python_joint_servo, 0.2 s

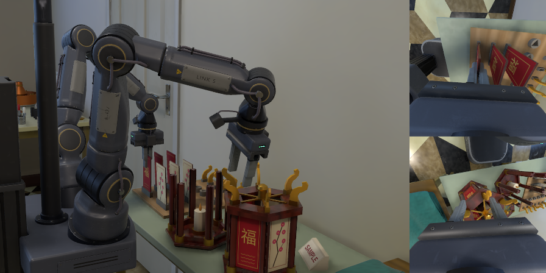R joints -18 -1 -51 93 -3 86 -32, 322 -407 292, 1 29 -96, 1 96 29, 56. L joints 3 15 -8 117 -25 48 -85, 377 294 129, 0 0 -100, 100 -2 0, 3. Torso joints 447. Base. Camera -312 -1381 642, 47 85 -22, 88 -48 2
right.servo_j([-0.314, -0.014, -0.882, 1.619, -0.050, 1.495, -0.556])
right.gripper.move(0.056)
left.servo_j([0.055, 0.261, -0.134, 2.034, -0.428, 0.830, -1.482])
left.gripper.move(0.003)
torso.move(0.447)
base.move(0.000, 0.000, 0.000)

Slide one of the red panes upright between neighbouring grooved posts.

right.servo_j([-0.314, -0.016, -0.882, 1.620, -0.051, 1.495, -0.556])
left.servo_j([0.042, 0.223, -0.125, 2.017, -0.417, 0.890, -1.483])
left.gripper.move(0.000)
